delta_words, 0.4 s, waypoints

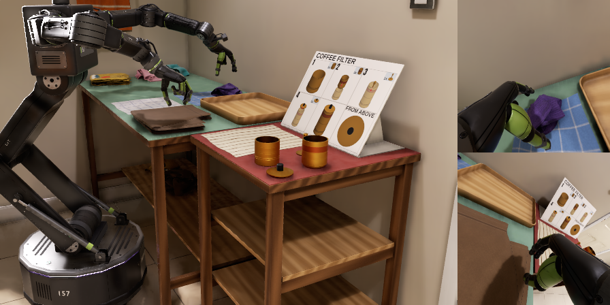R -187 358 1662, 8 100 2, 98 -8 16, 39, tips 15 20 125, 24 74 126, 6 74 125, -10 41 66, -21 39 59. L -15 339 2227, 5 100 2, -68 6 -73, 96, tips 15 12 123, 23 -104 125, 6 -106 125, -10 -40 67, -21 -39 60. Base. Camera 1243, 0 31 95, 100 1 0

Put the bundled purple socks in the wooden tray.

R right 0 tipaway 0 close 1t500500500i500500500m500500500r500500500l500500500 L left 46 down 11 away 63 tipnear 2 ccw 12 tipleft 3t500500500i500498500m500500500r500500500l500500500 B500500500
